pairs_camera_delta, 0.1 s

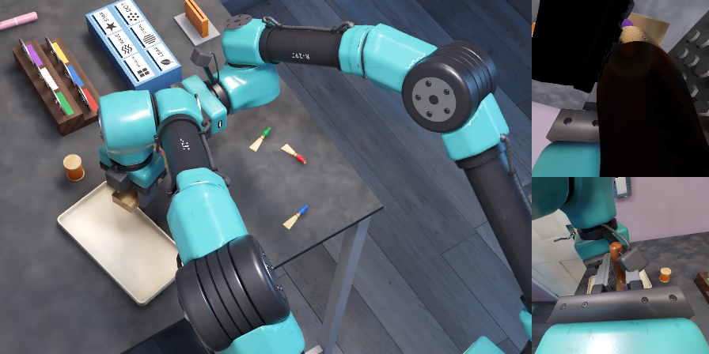R -174 -80 1418, -81 47 -37, -59 -69 41, 16. L -216 18 1442, -5 54 84, 83 49 -27, 40. Camera 1367, 4 -53 -85

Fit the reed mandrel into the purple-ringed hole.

R: position x=-1 y=+1 z=+2 rotation rx=+0.9 ry=-3.6 rz=-5.9 grip=-16 | L: position x=+0 y=-2 z=-2 rotation rx=+0.7 ry=+0.2 rz=-0.2 grip=-39
